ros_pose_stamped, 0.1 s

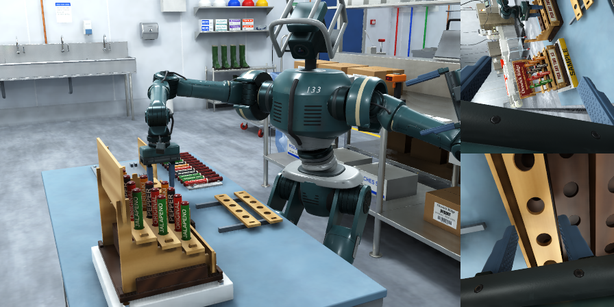R 516 -236 96, 1 1 -100, 87 -49 0, 52. L 345 445 367, 28 -90 -34, 14 39 -91, 110. Base. Camera 1508 763 567, -77 -58 -26, -59 80 -2
right_pose: {position: {x: 0.5160, y: -0.2361, z: 0.0957}, orientation: {x: -0.864, y: -0.503, z: -0.005, w: 0.004}}
right_gripper: {position: 0.0519}
left_pose: {position: {x: 0.3453, y: 0.4450, z: 0.3665}, orientation: {x: -0.018, y: 0.819, z: -0.552, w: 0.157}}
left_gripper: {position: 0.1100}
base: {forward: 0.0000, left: 0.0000, turn_left: 0.000}

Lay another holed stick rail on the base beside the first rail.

right_pose: {position: {x: 0.4884, y: -0.2021, z: 0.1039}, orientation: {x: -0.866, y: -0.500, z: -0.002, w: 0.001}}
left_pose: {position: {x: 0.3452, y: 0.4452, z: 0.3663}, orientation: {x: -0.018, y: 0.819, z: -0.552, w: 0.157}}
base: {forward: 0.0002, left: 0.0000, turn_left: 0.000}
